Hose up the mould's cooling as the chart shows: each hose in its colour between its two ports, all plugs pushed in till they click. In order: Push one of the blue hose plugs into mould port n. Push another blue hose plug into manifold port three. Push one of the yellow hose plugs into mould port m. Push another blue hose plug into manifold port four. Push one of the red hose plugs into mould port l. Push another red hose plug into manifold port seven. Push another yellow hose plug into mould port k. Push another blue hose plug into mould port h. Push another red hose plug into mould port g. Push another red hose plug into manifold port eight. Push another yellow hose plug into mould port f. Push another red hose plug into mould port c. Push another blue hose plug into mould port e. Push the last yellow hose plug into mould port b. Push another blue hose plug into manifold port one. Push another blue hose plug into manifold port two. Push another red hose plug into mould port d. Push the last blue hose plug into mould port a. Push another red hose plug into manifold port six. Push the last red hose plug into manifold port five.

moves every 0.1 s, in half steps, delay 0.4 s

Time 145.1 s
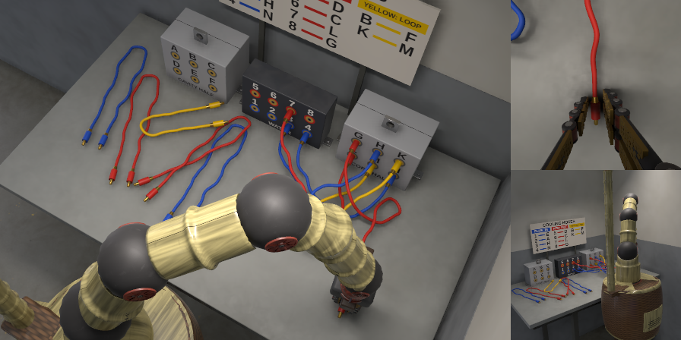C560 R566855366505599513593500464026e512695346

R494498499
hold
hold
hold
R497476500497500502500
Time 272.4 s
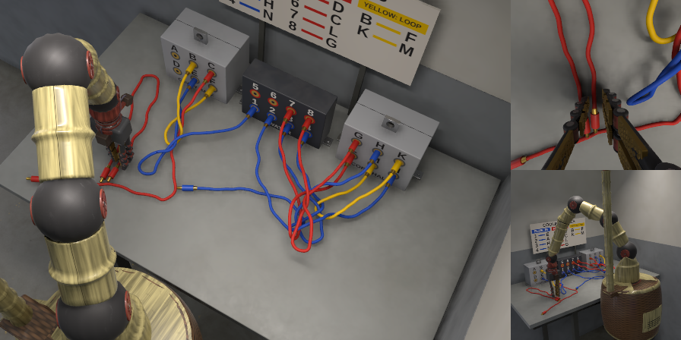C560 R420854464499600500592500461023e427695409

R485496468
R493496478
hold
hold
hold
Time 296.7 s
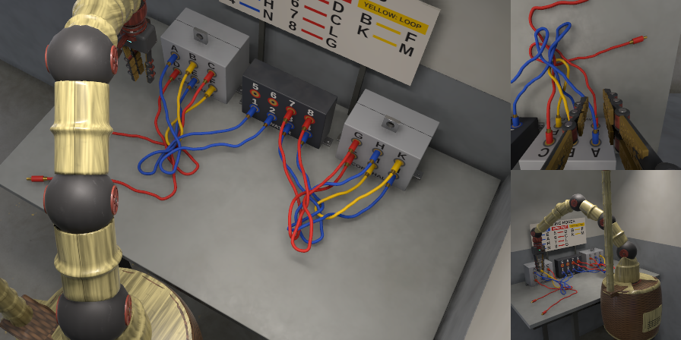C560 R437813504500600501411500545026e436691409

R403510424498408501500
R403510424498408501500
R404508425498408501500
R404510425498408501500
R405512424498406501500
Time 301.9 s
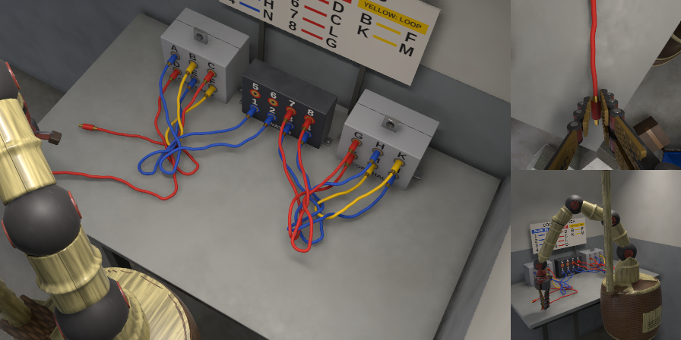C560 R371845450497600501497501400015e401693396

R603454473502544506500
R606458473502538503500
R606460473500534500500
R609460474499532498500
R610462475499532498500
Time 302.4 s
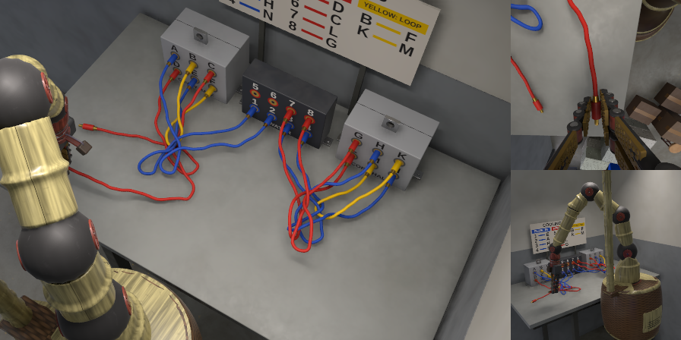C560 R393828444486599508454500411015e420676381

R610464475500532497500
R610466478500532497500
R612468484500532497500
R616472493499534498500
R618478502499536498500
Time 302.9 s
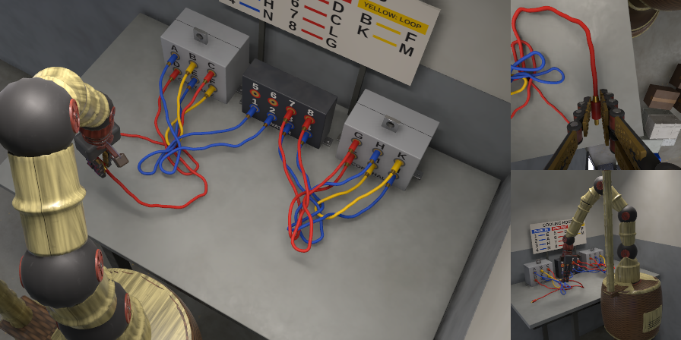C560 R417819439486598512432500427015e433669366

R617486513498536497500
R614490523499536496500
R613496531499534496500
R614498535500534497500
R614500538500536497500
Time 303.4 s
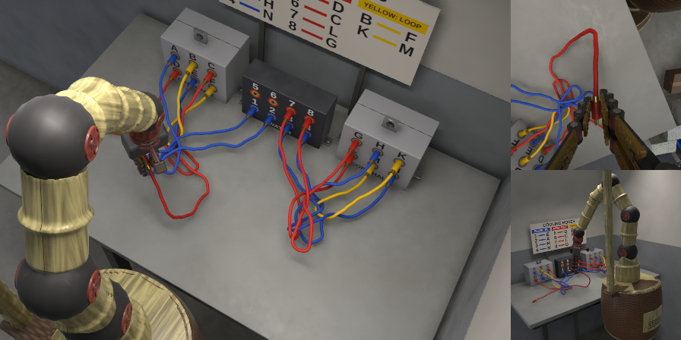C560 R448812436490598517412499453015e441665357

R612500542500538497500
R608500548499538496500
R605500553498540497500
R598500563498544497500
R592500573496548498500
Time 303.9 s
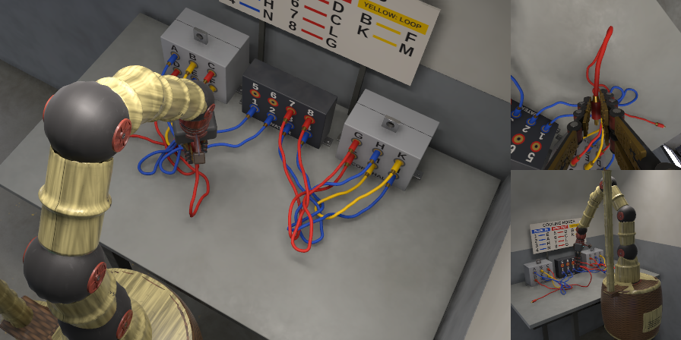C560 R477812445495598518402499482015e450668364

R582502586493550498500
R571508591492552499500
R558528587488546501500
R548550574484536505500
R532566551483520508500
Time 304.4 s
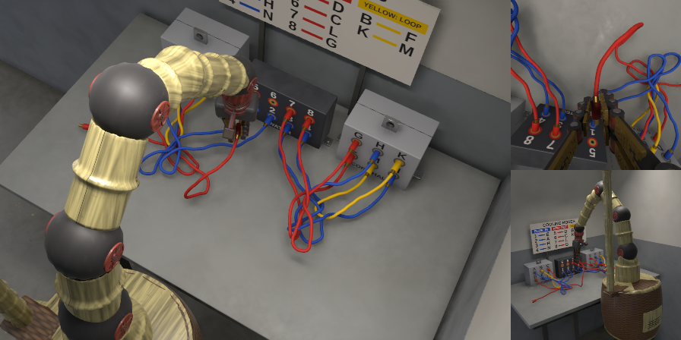C560 R501812460502599515402499520015e461674378

R523564533485508507500
R513546520491502505500
R512522519495500504500
R507504512
hold
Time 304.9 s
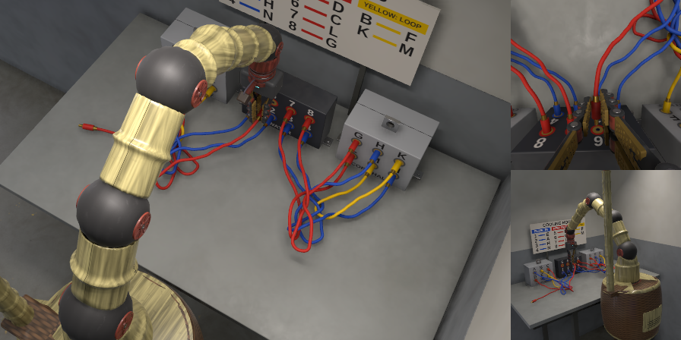C560 R514823479500600501413500549015e473691400

hold
hold
hold
hold
hold
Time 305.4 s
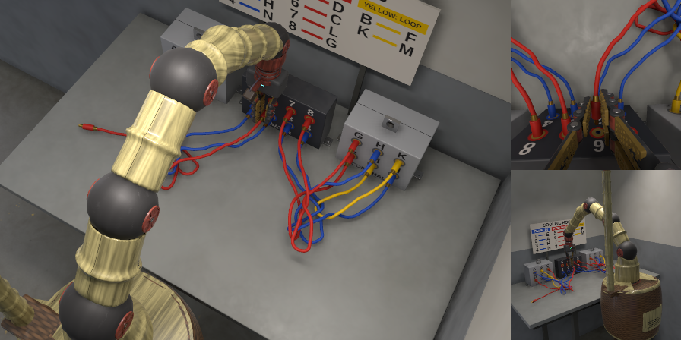C560 R516828483498600497413500550015e476700407

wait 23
R505496506500496500500
R508496514499496498500
R509496515
R507498512500498500500
R506496508
R505494506
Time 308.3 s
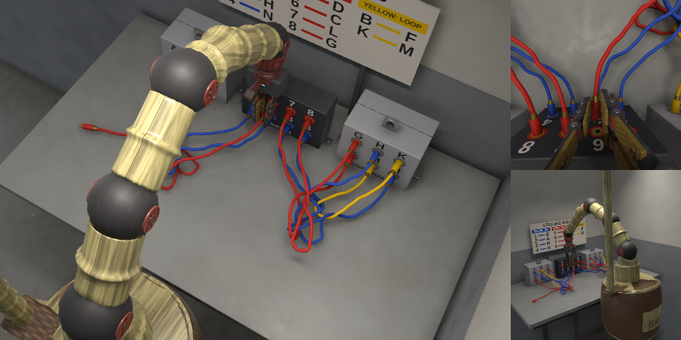C560 R516828483498600497413500549015e477700407

R505494503
R504496502
R504496502
hold
hold
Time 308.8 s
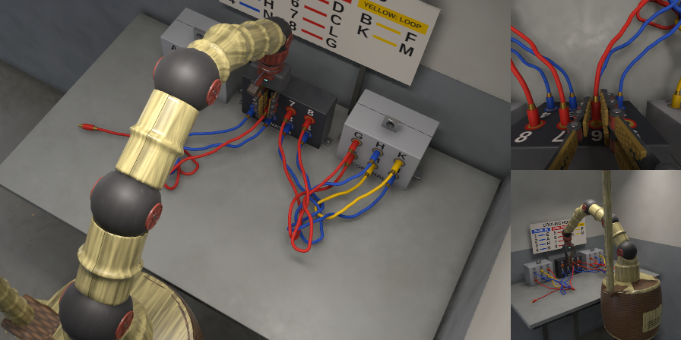C560 R518828487498600497412500548015e477703409

R505494506
R509492515
R516492523
R517490528
R516490523
hold
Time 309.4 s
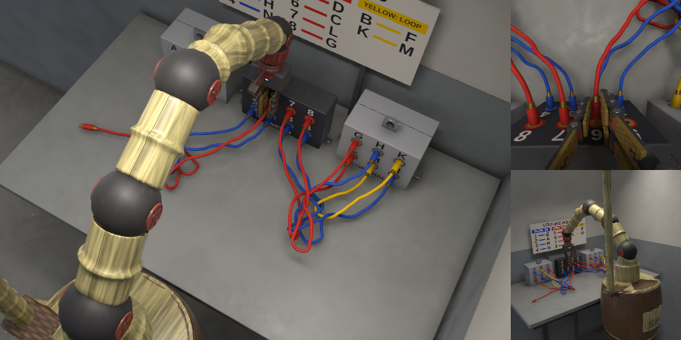C560 R518828487498600496412500548015e478704410

R506492505
R500494497
R501494494
R499494496
hold
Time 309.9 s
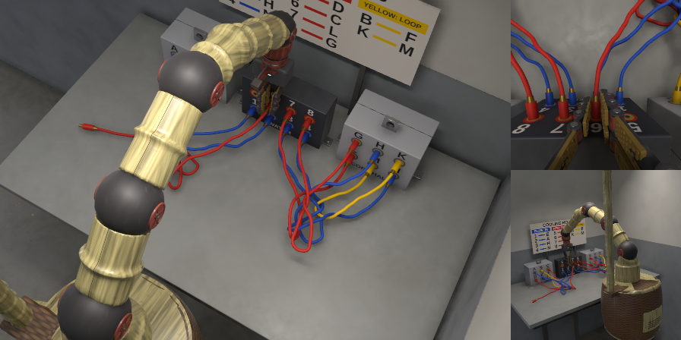C560 R519828489497600494412500547015e479708413

hold
R501494494502500499511
hold
hold
hold
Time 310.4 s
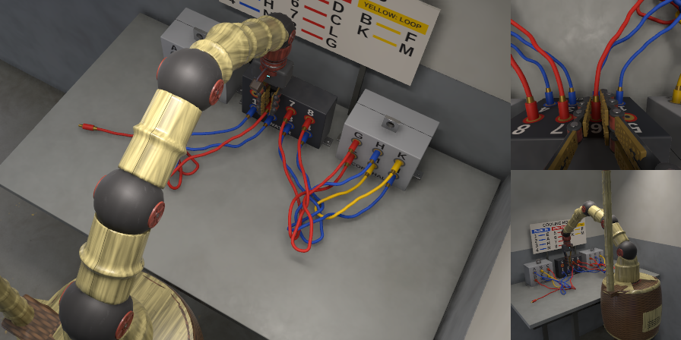C560 R519828489498600496412500548015e478705411

hold
R500496497
hold
hold
hold
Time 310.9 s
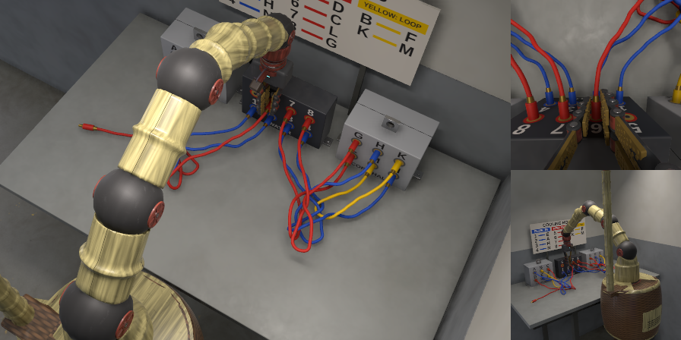C560 R519828489498600497412500547018e478705411

hold
R499474493498500501500
R496452488
R484428470
R470426445
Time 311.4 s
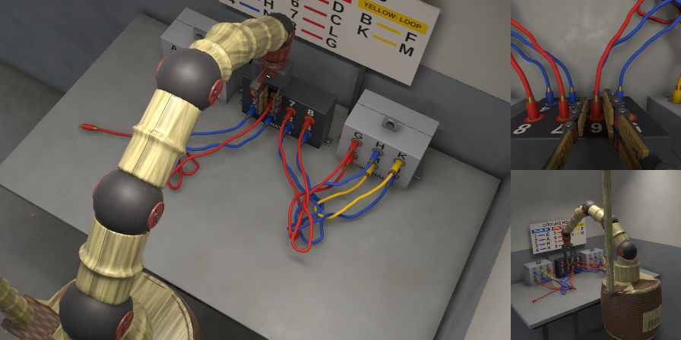C560 R519828489498600497412500548026e478705411

R457442419
R448468404
R437490402498496501500
R428496414498488501500
R410500441498474501500
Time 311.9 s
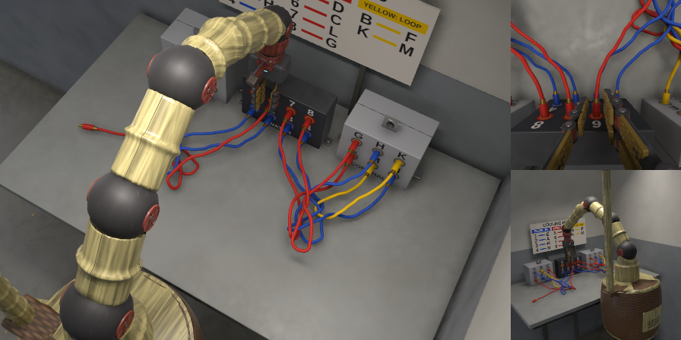C560 R516817484498600496412500547026e475695404

R396500467500462500500
R388504496500452500500
R387504515500448500500
R390504525500444503500
R391504529500444503500
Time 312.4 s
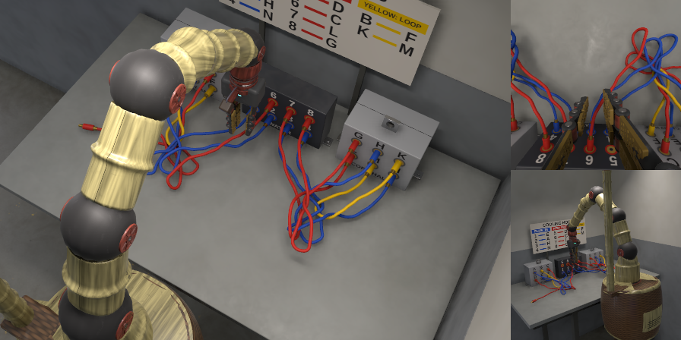C560 R499813463499600497408500540026e464681389

R392504531501444502500
R391504532502444503500
R391502532502442503500
R391502532502444503500
R391502532502444503500
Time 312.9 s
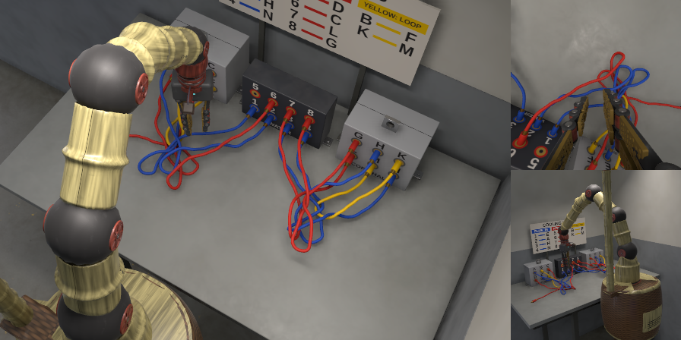C560 R471815467501600496400501496026e451679390

R391504532501444504500
R391504532502444503500
R391504532502444503500
R392504531502444503500
R392506531501444504500
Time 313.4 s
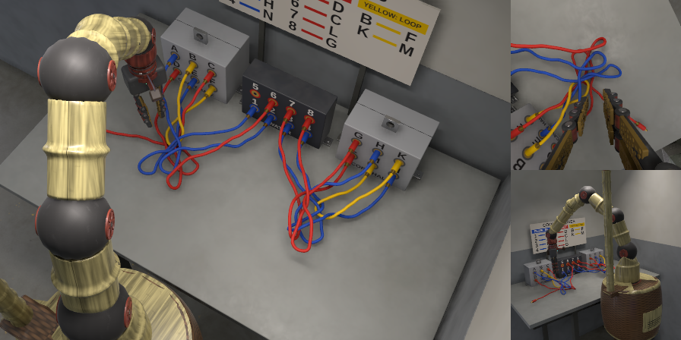C560 R443817476502600498414501449026e439681395

R395518531501446504500
R401534529502448503500
R419560523501458502500
R440580517501468502500
R468586507502482503500
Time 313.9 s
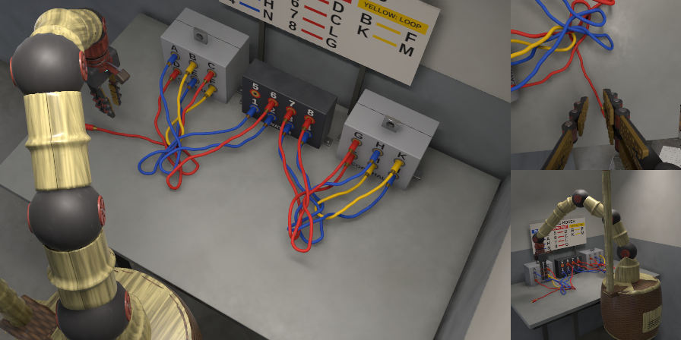C560 R415819484501600499449500414026e426686401

R488576501502492503500
R500556497
R502538496
R502518496
hold
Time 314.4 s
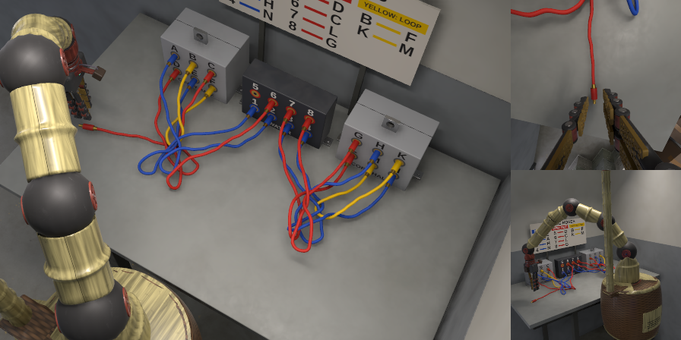C560 R396835490501600499480499402026e416699412

R502496499
hold
hold
hold
R504508499
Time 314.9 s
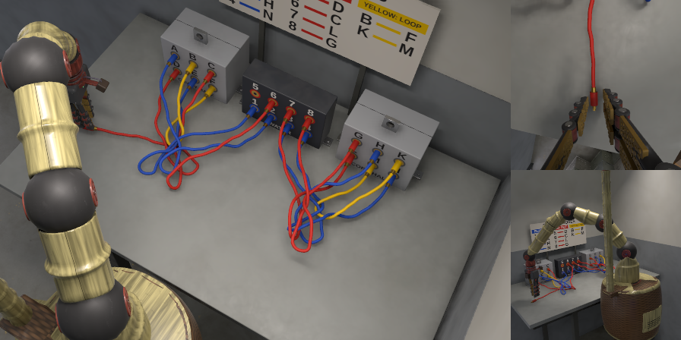C560 R396844490500600500481500402026e415704415

R506522501500502500500
R507536499
R506540501
R503536500
R502528499
R502518496
R502510496
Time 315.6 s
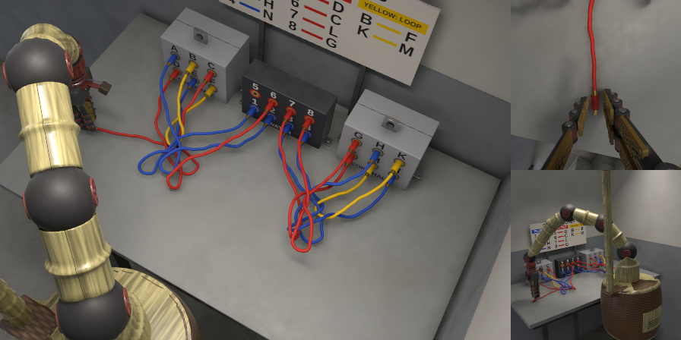C560 R396849491500600499480499402026e415707417

hold
hold
hold
R502504496500502500474
hold
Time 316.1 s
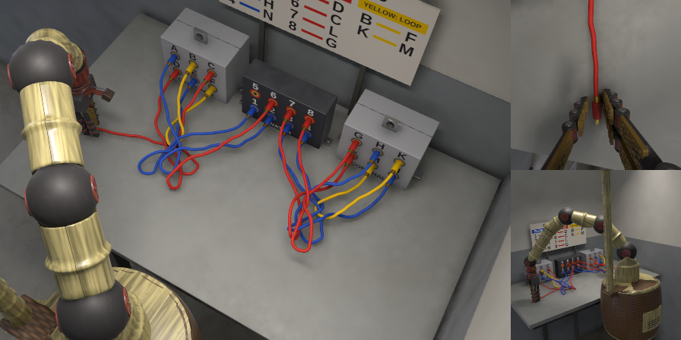C560 R397855492500600500480500402026e415711420

R501502494500500500500
Re495508516
hold
R501502494
hold
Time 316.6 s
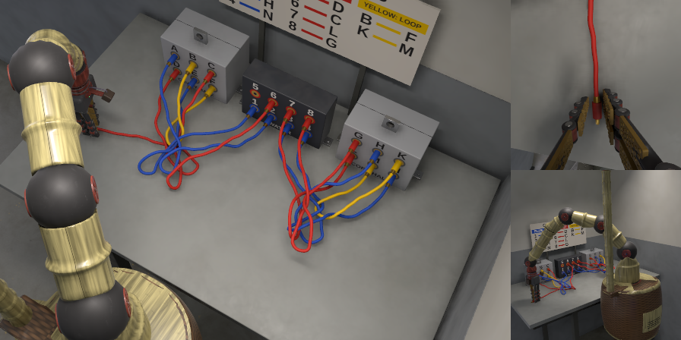C560 R397856492500600500479500402026e415711420

hold
hold
hold
hold
hold
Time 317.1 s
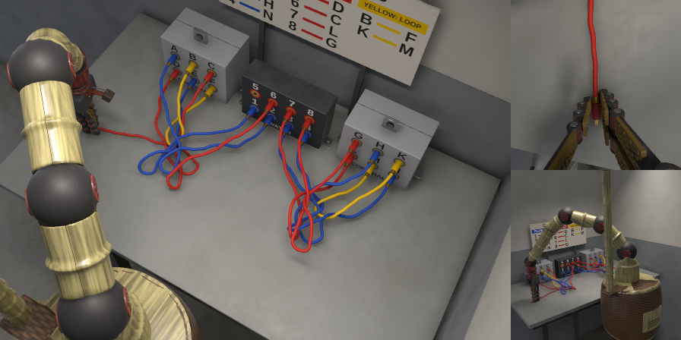C560 R397856492500600501480501402015e415711420

R501478494
R499454496500504503500
R494416499504516515500
R492396496508530529500
R492392499515544542500
R502406499518554546500
R536420497520558538500
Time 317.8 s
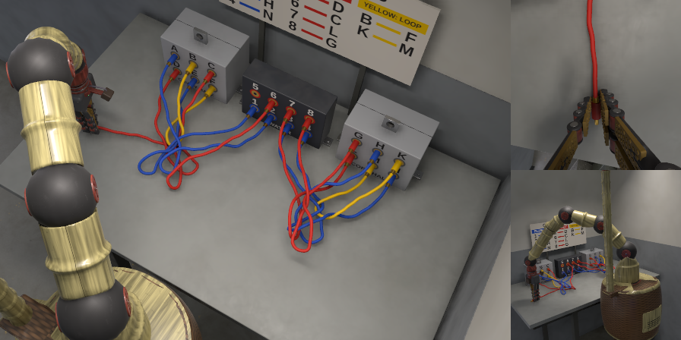C560 R396852492499600501479500402015e415708418

R572430495518556526500
R597442491511550514500
R607454488505542506500
R611464487501538502500
R611468487499536498500
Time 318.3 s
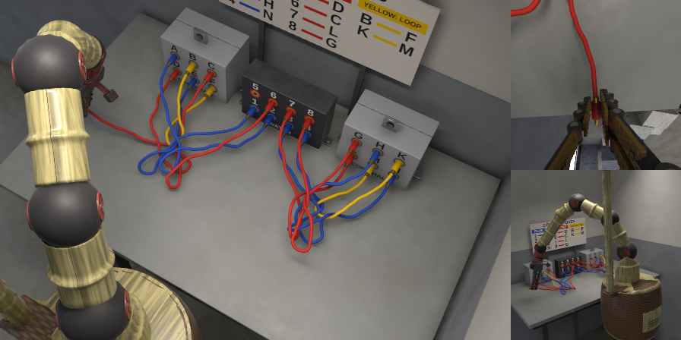C560 R396831491474595516448500414015e427690404

R611470487499536498500
R612474484499534498500
R615482484500534497500
R616486483500536497500
R615492484499536498500
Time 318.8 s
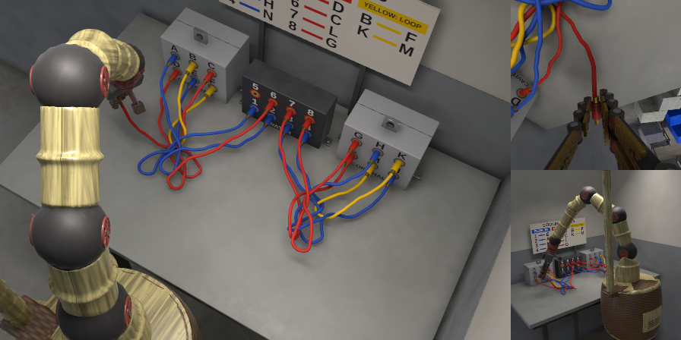C560 R421819489474590534419499441015e438681391

R613498483498534497500
R615502484498534497500
R616504483499536496500
R616504483498538497500
R612502484493540498500
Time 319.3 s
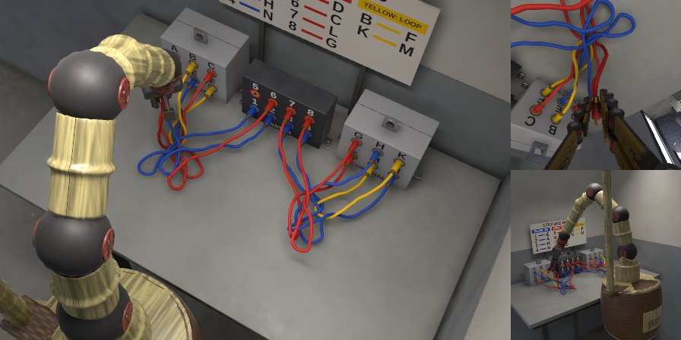C560 R452814486487591540404499471015e447677385

R598502489487544500500
R585500495483548501500
R576506499474550502500
R566518507463554508500
R557534514457548513500
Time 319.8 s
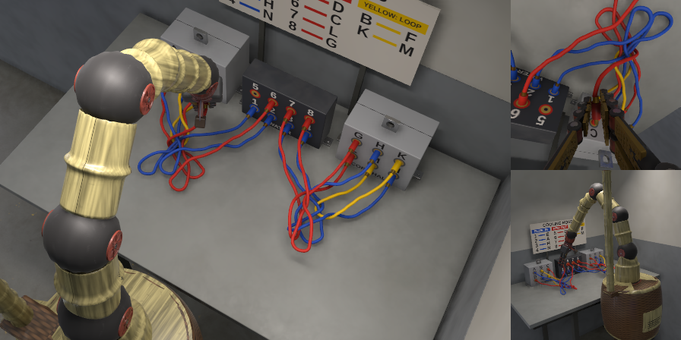C560 R478816483499591541400499499015e456677385

R539550520460530514500
R526552523473510511500
R516536523485500507500
R512512519
hold
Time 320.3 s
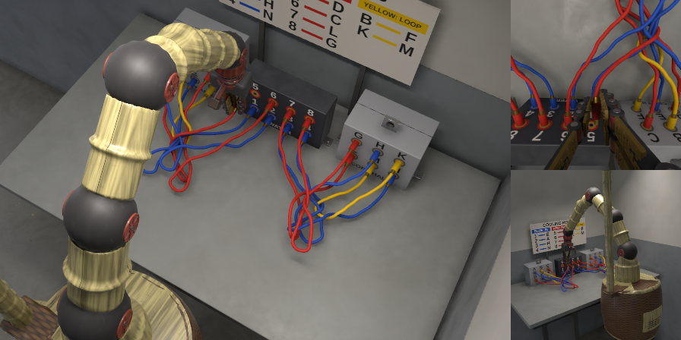C560 R498819483507598518409499541015e464685398

R503496500500500500500
hold
hold
hold
hold
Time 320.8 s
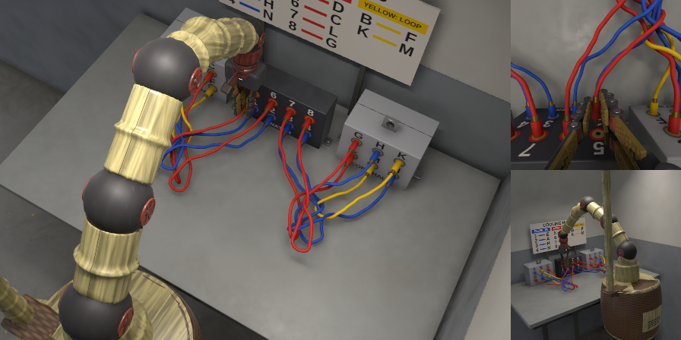C560 R503829489500600500413500549015e470697409

R503494508500496500500
R506492518500494500500
R509492521
R509494515
R507496509
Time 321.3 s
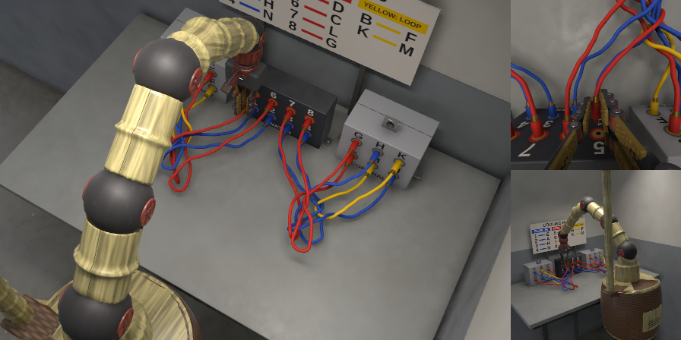C560 R503829489500600499413500549015e470698410

R505494506
R504496505
R505496503
hold
hold
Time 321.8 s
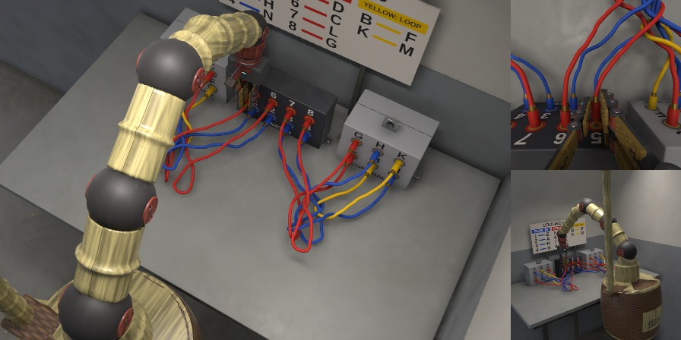C560 R505828493500600499412500547015e471700412

hold
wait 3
R506494508
R509494515
R513492523
R515490526502498499500
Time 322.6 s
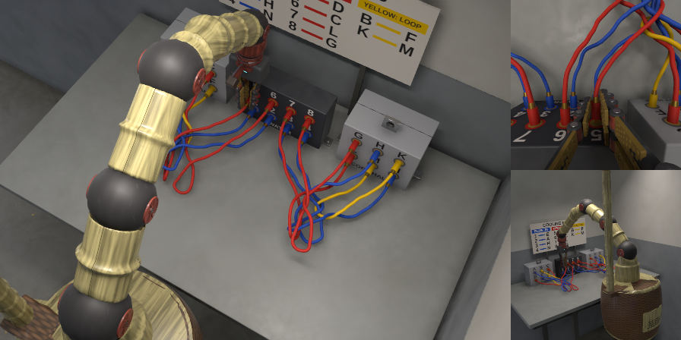C560 R506828494500600499412500548015e471701413

R515488526
R513488520
R504492505
R499494496
R498494494
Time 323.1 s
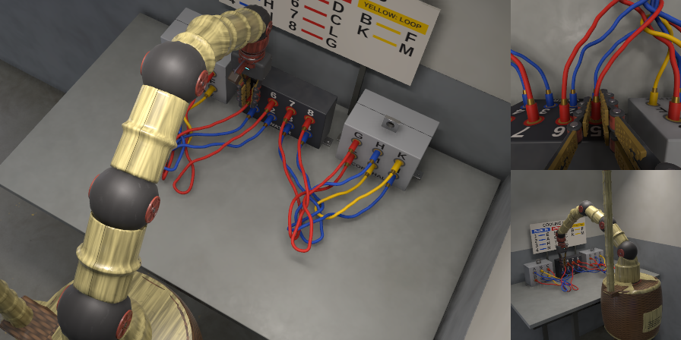C560 R507828496499600497412500547015e472705415

hold
hold
R499494496502498499511
R499490496
R498472494
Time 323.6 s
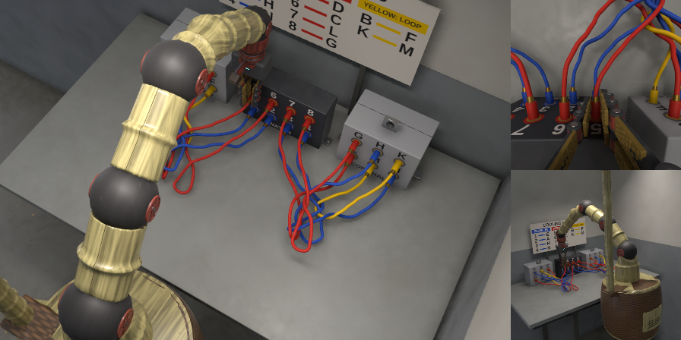C560 R507828496499600499412500547015e472703414

R494448489
R486422473
R476412453500500500539
R467420435
R461430424
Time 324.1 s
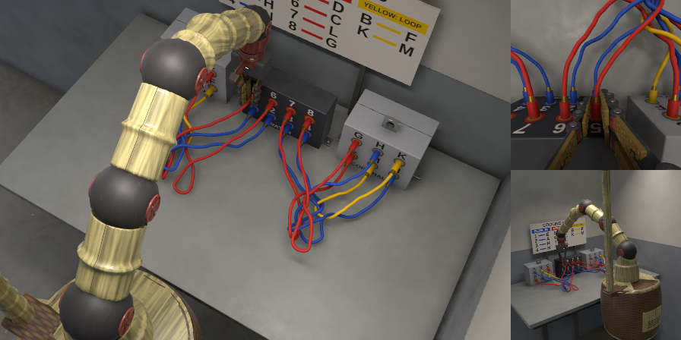C560 R507826496500600499412500547019e472702413

R456440418
R455442416500500500500
R456442415
R458442416
R462448426
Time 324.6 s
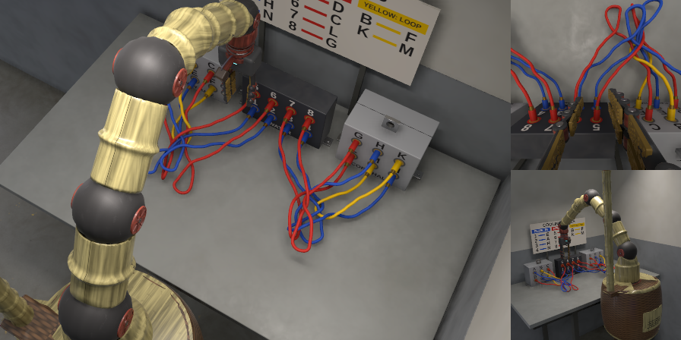C560 R499807482500600500412500547049e465686400

R468458439
R477470454
R485478468
R492488481
hold
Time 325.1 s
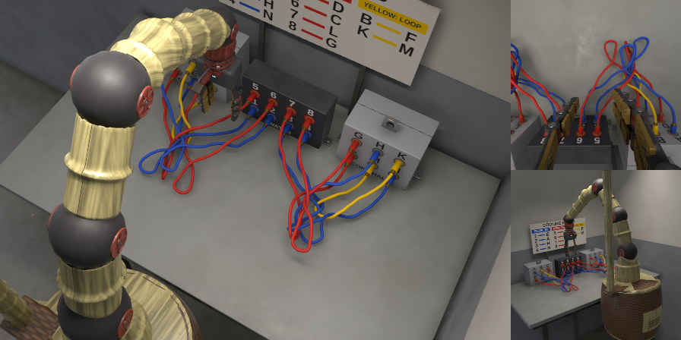C560 R488794463501600501412500547060e456671380

hold
hold
R500496497
hold
hold
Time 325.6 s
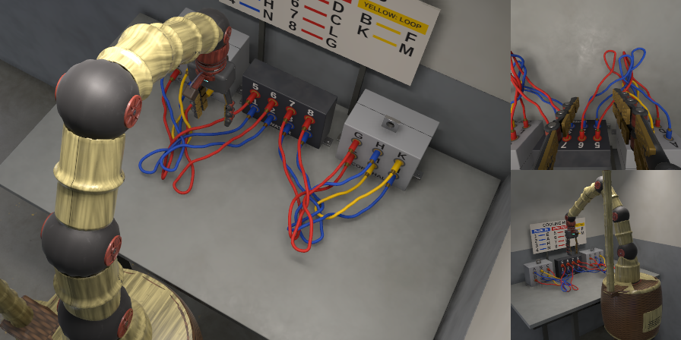C560 R486791458501600500412500547060e453667373

hold
hold
hold
hold
hold
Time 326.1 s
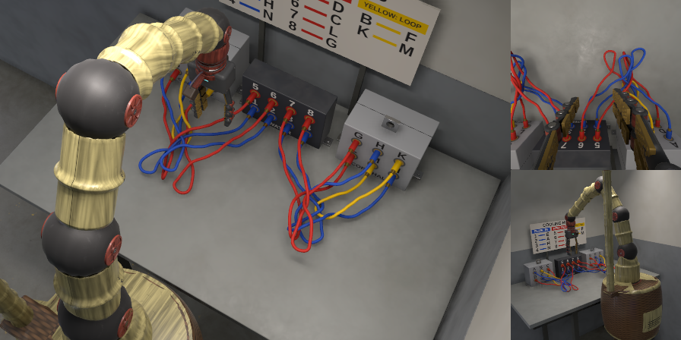C560 R485791458500600500412500547060e453667373

hold
hold
hold
hold
hold
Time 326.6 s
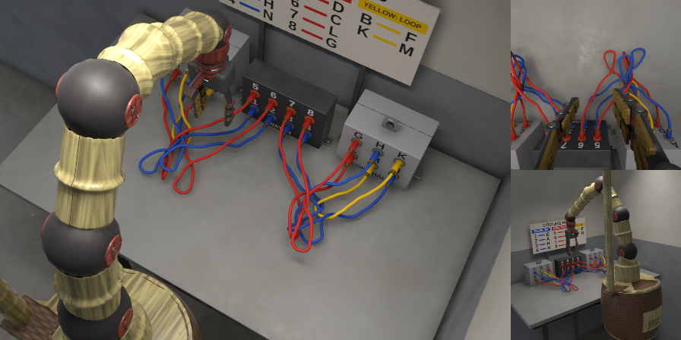C560 R485791458500600500412500547060e453667373

done
